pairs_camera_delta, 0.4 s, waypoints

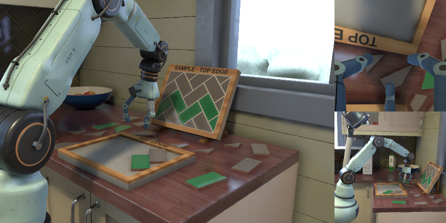R -95 34 1120, -20 95 23, -53 -31 79, 66, tips 0 -41 146, 35 21 146, -35 20 147. Base. Camera 359, 1 -98 -22

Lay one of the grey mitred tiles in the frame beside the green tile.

position x=-4 y=+3 z=+82 rotation rx=-3.6 ry=+9.8 rz=+11.1 grip=+1 thumb thumb_x=+0 thumb_y=+0 thumb_z=+0 index index_x=+0 index_y=+0 index_z=+0 middle middle_x=+0 middle_y=+0 middle_z=+0 | base forward=+0 left=+0 turn_left=+0.0
